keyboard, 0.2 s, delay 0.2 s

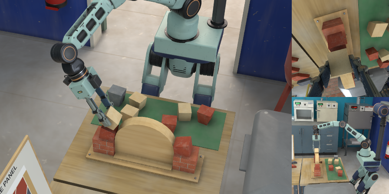R -115 1196 1207, 48 87 -13, 27 -1 96, 49. Base. Camera 1372, 1 68 74, 100 -1 0

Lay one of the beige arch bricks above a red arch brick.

> d2 f7 x9
